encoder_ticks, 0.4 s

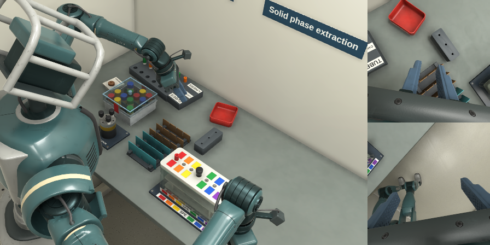R joints 102 77 -82 110 -80 108 -145, 381 -380 277, 0 0 -100, 0 -100 0, 110. L joints 102 71 -106 115 -103 57 32, 497 287 177, 47 -17 -86, -30 -95 2, 28. Torso joints 443. Base. Camera 59 -855 1188, 27 68 -68, 95 -32 6
3212,2924,1116,3302,1134,3275,397,110,3208,2851,841,3357,881,2694,2407,28,443,0,0,2048

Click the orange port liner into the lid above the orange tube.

3213,2924,1116,3302,1134,3275,398,110,3206,2860,816,3199,885,2694,2428,28,443,0,0,2048
